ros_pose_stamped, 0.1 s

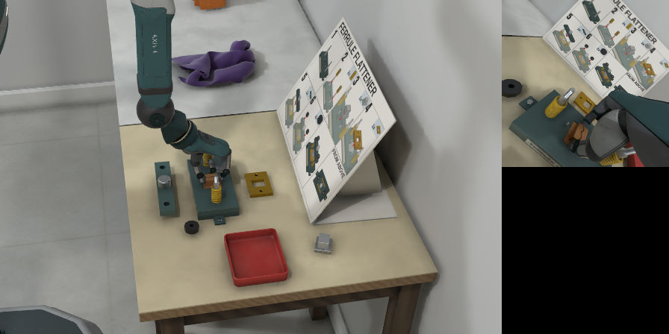R 536 53 41, 1 0 -100, 100 8 1, 12, tips 16 27 124, 17 64 126, 7 44 68. Base. Camera 470 -1228 1129, 9 77 -64, 99 -10 2
pose: {position: {x: 0.5363, y: 0.0531, z: 0.0412}, orientation: {x: 0.677, y: 0.736, z: 0.001, w: 0.003}}
gripper: {position: 0.0122}
thumb: {thumb_x: 0.0159, thumb_y: 0.0266, thumb_z: 0.1244}
index: {index_x: 0.0168, index_y: 0.0637, index_z: 0.1262}
middle: {middle_x: 0.0068, middle_y: 0.0439, middle_z: 0.0683}
base: {forward: 0.0000, left: 0.0000, turn_left: 0.000}

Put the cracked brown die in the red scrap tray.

pose: {position: {x: 0.5349, y: 0.0534, z: 0.0421}, orientation: {x: 0.676, y: 0.737, z: 0.001, w: 0.001}}
gripper: {position: 0.0000}
thumb: {thumb_x: 0.0172, thumb_y: 0.0441, thumb_z: 0.1196}
index: {index_x: 0.0191, index_y: 0.0425, index_z: 0.1190}
middle: {middle_x: 0.0068, middle_y: 0.0439, middle_z: 0.0662}
base: {forward: -0.0001, left: 0.0000, turn_left: 0.000}
